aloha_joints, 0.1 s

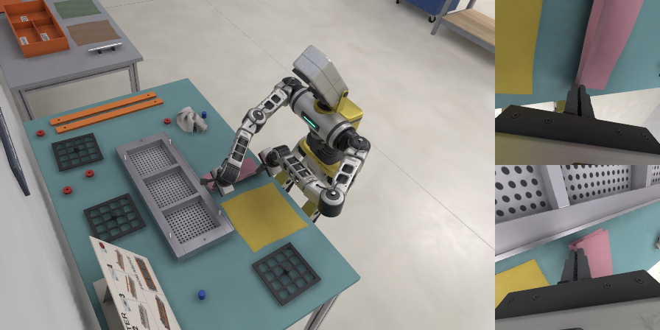R joints 92 -19 -110 25 89 -102 42, 545 -22 33, -1 -47 -88, 0 -88 47, 3. L joints 88 33 -94 126 -96 59 -86, 317 -19 32, 1 -47 -88, 1 -88 47, 3. Torso joints 350. Base. Camera 1080 845 1267, -43 -54 -73, -84 54 9
[1.533, 0.575, -1.637, 2.195, -1.684, 1.031, -1.498, 0.02, 1.605, -0.335, -1.919, 0.444, 1.562, -1.788, 0.736, 0.03, 0.350, 0.000, 0.000, 0.000]

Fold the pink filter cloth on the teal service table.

[1.508, 0.621, -1.644, 2.211, -1.697, 1.000, -1.538, 0.03, 1.569, -0.416, -1.943, 0.324, 1.530, -1.789, 0.687, 0.02, 0.350, 0.000, 0.000, 0.000]
